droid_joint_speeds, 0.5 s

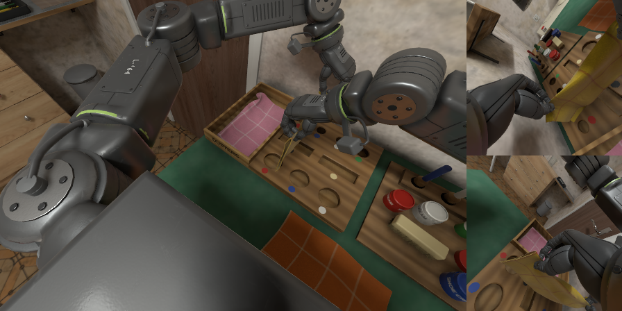R joints 89 24 -79 115 83 -62 6, 404 79 957, 10 2 -99, 9 100 3, 0, tips 16 31 105, 18 42 101, 4 38 98, -10 50 102, -24 52 92. L joints 95 31 -88 75 118 -67 -58, 582 63 957, 14 -1 -99, 9 100 0, 0, tips 18 -34 104, 19 -46 104, 4 -41 101, -11 -50 102, -23 -55 92. Torso joints 624. Base. Head 34 57. Camera 112 40 1280, 44 31 -84, 57 -82 0

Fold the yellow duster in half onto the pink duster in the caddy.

[-0.02, -0.05, -0.03, -0.03, -0.05, 0.02, 0.02, 1.00, 0.000, 0.000, 0.000, 0.000, 0.000, 0.000, 0.000, 0.000, 0.000, 0.000, 0.000, 0.000, 0.000, 0.000, 0.000, -0.03, 0.05, 0.00, 0.03, -0.01, 0.01, -0.03, 1.00, 0.000, 0.000, 0.000, 0.000, 0.000, 0.000, 0.000, 0.000, 0.000, 0.000, 0.000, 0.000, 0.000, 0.000, 0.000, 0.000, 0.000, 0.000, 0.000, 0.00, 0.00]
